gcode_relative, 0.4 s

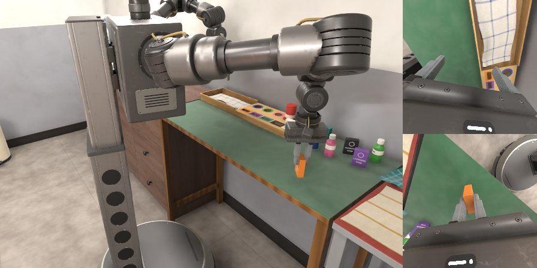R 438 -356 82, 0 0 -100, -91 42 0, 17. L 436 317 167, 1 0 -100, 99 -16 1, 110. Base. Camera -97 -956 547, 30 84 -44, 94 -34 -2

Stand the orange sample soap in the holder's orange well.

T1 G91 G1 X10.4 Y60.4 Z18.4 A0.0 B-0.1 C4.4 S15.3
